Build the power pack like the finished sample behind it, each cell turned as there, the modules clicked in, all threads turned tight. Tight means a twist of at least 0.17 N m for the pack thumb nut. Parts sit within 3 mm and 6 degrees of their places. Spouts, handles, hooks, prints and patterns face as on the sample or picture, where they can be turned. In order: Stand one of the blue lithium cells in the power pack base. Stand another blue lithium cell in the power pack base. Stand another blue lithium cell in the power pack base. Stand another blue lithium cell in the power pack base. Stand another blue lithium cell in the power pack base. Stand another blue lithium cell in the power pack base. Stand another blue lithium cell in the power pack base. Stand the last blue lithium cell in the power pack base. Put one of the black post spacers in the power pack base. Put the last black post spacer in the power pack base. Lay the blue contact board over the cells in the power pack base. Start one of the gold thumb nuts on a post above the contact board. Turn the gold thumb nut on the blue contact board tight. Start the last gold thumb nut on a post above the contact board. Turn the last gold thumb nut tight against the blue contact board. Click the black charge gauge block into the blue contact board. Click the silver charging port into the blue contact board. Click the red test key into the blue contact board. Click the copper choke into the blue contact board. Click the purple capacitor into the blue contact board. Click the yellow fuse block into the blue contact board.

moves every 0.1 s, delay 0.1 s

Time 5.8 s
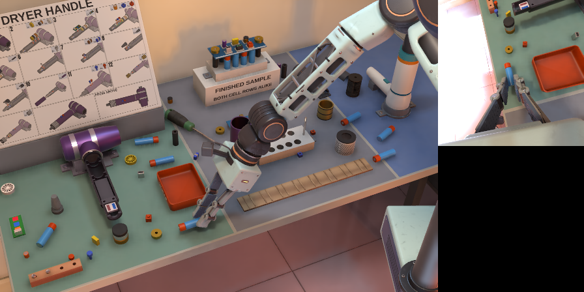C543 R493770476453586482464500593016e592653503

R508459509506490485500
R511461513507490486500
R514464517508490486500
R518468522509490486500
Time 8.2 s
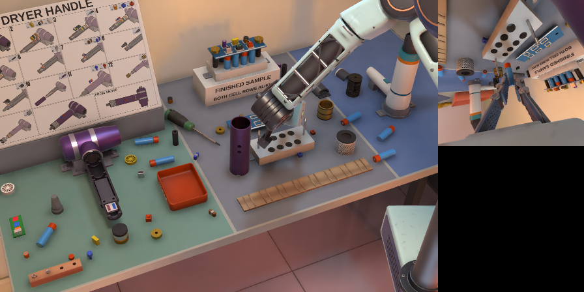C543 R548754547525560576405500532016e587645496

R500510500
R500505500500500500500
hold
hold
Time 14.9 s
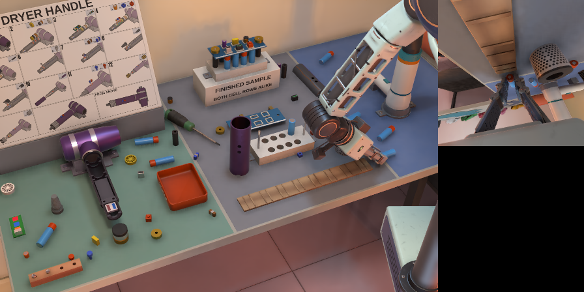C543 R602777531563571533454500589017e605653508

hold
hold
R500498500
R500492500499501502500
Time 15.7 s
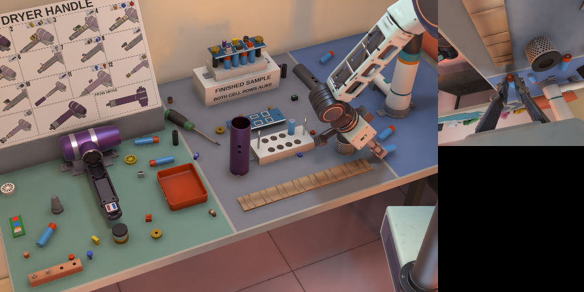C543 R601770531556578527456500590016e611645505

R486476501493505516500
R482481502493505516500
R478483502493505516500
R475486501494505517500
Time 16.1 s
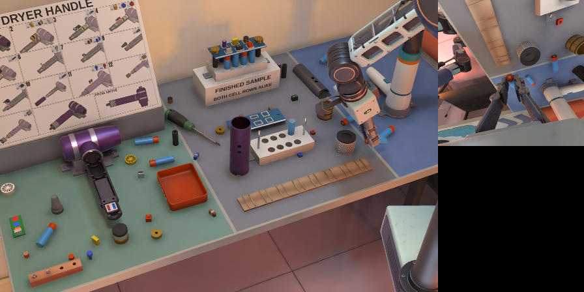C543 R595760532536592514463500593016e626635498

R473489502494505517500
R473492502494504516500
R472494502495504517500
R471496502495505517500e523511505
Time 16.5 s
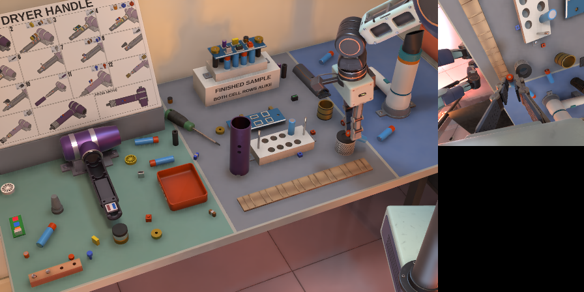C543 R583756532513599504470500595016e635633497

R471498502495505517500
R472500502496505517500
R471500503496505518500
R471500502496504518500
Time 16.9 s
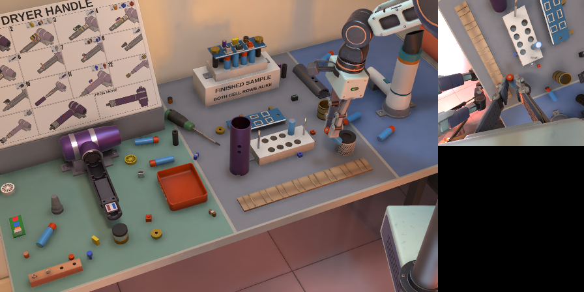C543 R570754533487599497477500597016e644638499

R471501502497504517500
R471501502497505517500
R471500502497505518500
R472501502497505518500
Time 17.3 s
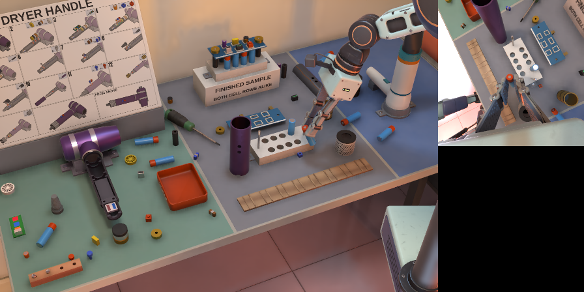C543 R557755534462592494484500599016e652647503

R471502502498505518500e519533509
R471503502499504517500
R472503502499504517500
R479506501499504514500
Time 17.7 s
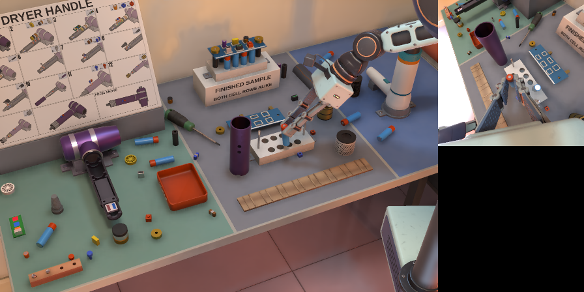C543 R544755535439579494491500600016e659660506

R487509501499503510500
R494508500500501505500
R498505500
R500502499500500500500
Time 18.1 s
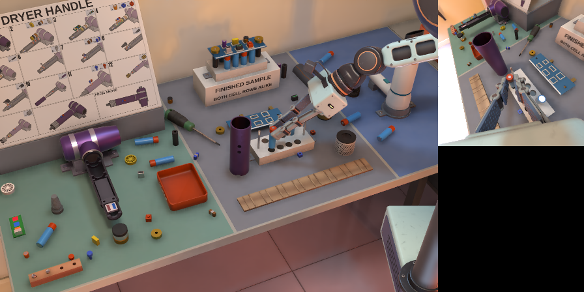C543 R539758536429570496494500600016e663671509

hold
hold
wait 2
R500503500
R500506500501500500500
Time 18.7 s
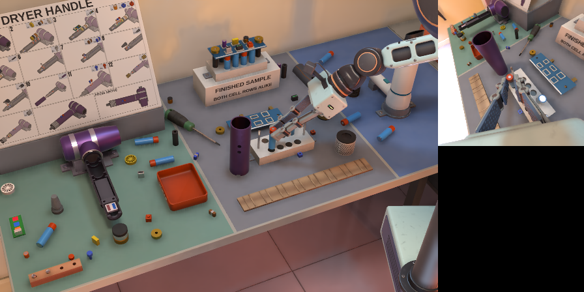C543 R539759535429570496494500600016e663671509

R500506500
R500504499
R500503500
R500504500
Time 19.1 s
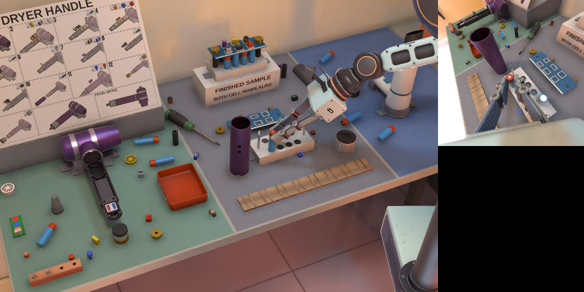C543 R539761535429570497494499600016e662672509

R500503500
hold
R500500500
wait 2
R500502500
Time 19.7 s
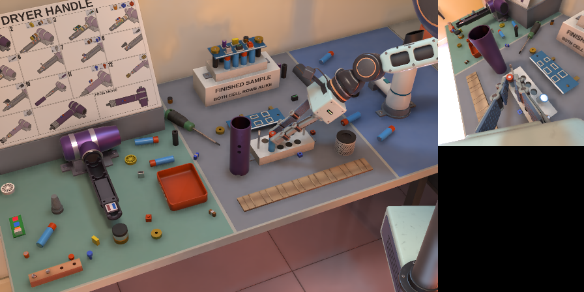C543 R539762535429570497494499600016e662673509

R500505500
R500507500
R500507500
R500506500
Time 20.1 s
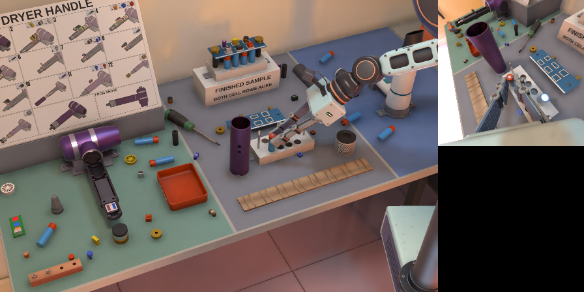C543 R539764535429570497494499600016e662674510

R500504500
R500502500
hold
hold
R500500500500500500510
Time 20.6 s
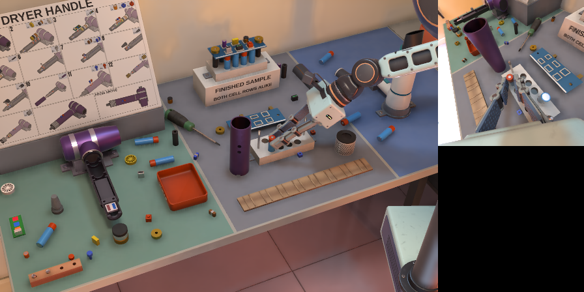C543 R539766535429570497494499600016e661675510

R500500500500500500507
hold
hold
R500492500
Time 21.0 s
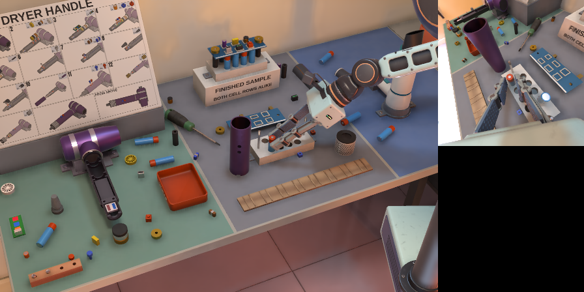C543 R539766535429570497494499600023e661675510

R500478500
R500465500
R500456500
R500452500
